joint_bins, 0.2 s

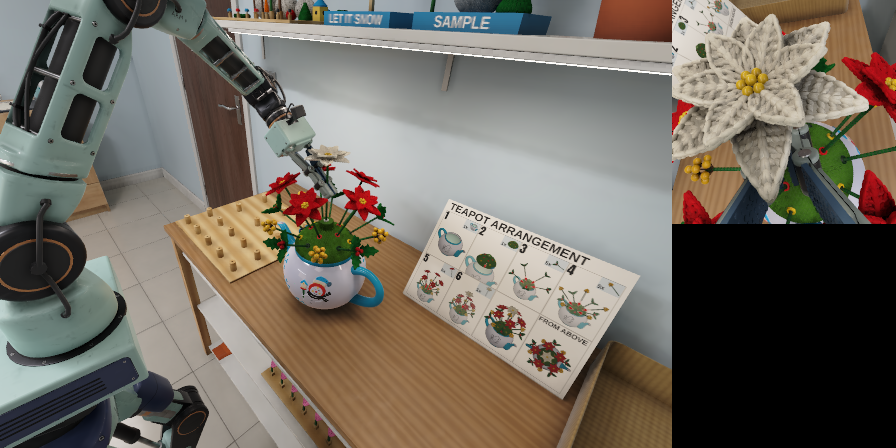R joints -12 29 17 97 -55 76 126, 546 21 334, 21 -69 -70, -96 -29 -1, 2. Torso joints 386. Base. Camera 136 -513 666, 54 65 -53, 79 -62 4

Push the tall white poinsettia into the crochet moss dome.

128 128 128 128 128 128 128 0 128 128 128 128
